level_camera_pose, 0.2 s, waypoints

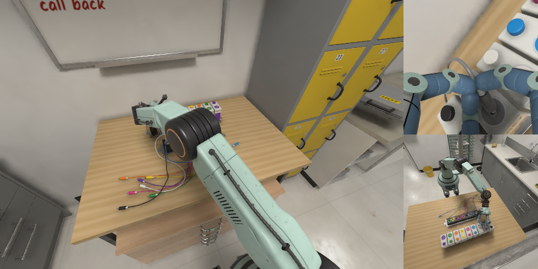R -231 496 710, 3 51 86, 33 81 -49, 2, tips 0 -2 133, 11 8 133, -10 5 132. Base. Camera 647, 0 70 72, 100 0 0
R442624428503551586533581451002t500500500i500500500m500500500 B500500500

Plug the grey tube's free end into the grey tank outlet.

R441625426504553585535579449000t500503498i496497497m503499498
